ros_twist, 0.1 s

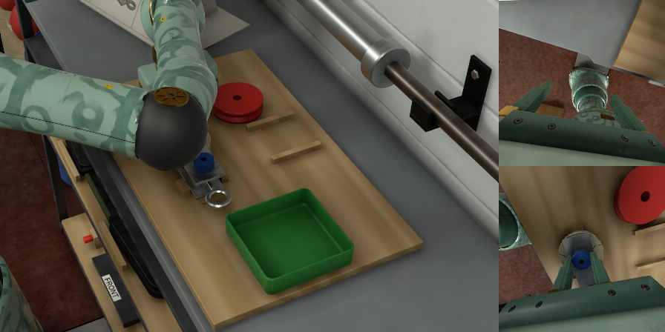R 445 -198 73, 4 2 -100, 99 -11 3, 31. L 315 146 202, 0 0 -100, 0 -100 0, 110. Camera 14 -1127 909, 38 64 -67, 86 -50 2

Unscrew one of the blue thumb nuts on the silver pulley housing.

right_twist: {linear: {x: 0.003, y: 0.000, z: -0.001}, angular: {x: -0.14, y: -0.05, z: 2.32}}
right_gripper: {position: 0.001}
left_twist: {linear: {x: 0.000, y: 0.000, z: 0.000}, angular: {x: 0.00, y: 0.00, z: 0.00}}
left_gripper: {position: 0.110}
